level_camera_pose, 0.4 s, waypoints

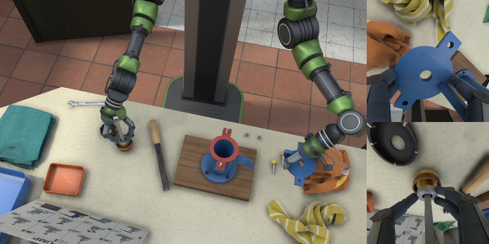R -217 1217 561, 20 88 -42, 91 -1 41, 31, tips 0 -28 144, 12 21 146, -12 19 145. L 387 1116 424, -18 98 -9, -92 -20 -32, 66, tips 0 43 143, 12 -41 145, -12 -39 145. Camera 1277, 1 89 46, 100 -1 0
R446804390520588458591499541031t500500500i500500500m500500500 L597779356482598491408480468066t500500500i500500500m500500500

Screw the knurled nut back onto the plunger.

R446805390489589455597499475016t500515496i500488497m500492498 L597779356482598491407480468051t500471494i500521498m500514499
